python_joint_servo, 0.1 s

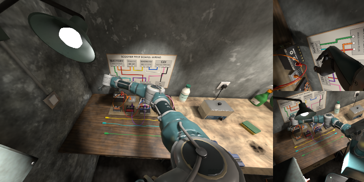R joints 67 36 -68 65 18 -80 40, 710 -355 206, -11 -53 -84, 94 -33 9, 9, tips 14 30 124, 15 64 126, 6 44 74, -9 40 66, -21 39 60. Torso joints 839. Base. Camera 120 -58 718, 58 -47 -66, -63 -77 0
arm.servo_j([1.164, 0.620, -1.180, 1.131, 0.314, -1.397, 0.704])
arm.gripper.move(0.009)
arm.move_thumb(0.014, 0.030, 0.124)
arm.move_index(0.015, 0.064, 0.126)
arm.move_middle(0.006, 0.044, 0.074)
arm.move_ring(-0.009, 0.040, 0.066)
arm.move_little(-0.021, 0.039, 0.060)
torso.move(0.839)
base.move(0.000, 0.000, 0.000)

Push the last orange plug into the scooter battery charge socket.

arm.servo_j([1.135, 0.683, -1.094, 1.161, 0.413, -1.350, 0.724])
arm.gripper.move(0.008)
arm.move_thumb(0.015, 0.031, 0.125)
arm.move_index(0.016, 0.063, 0.126)
arm.move_ring(-0.010, 0.040, 0.067)
arm.move_little(-0.021, 0.040, 0.059)
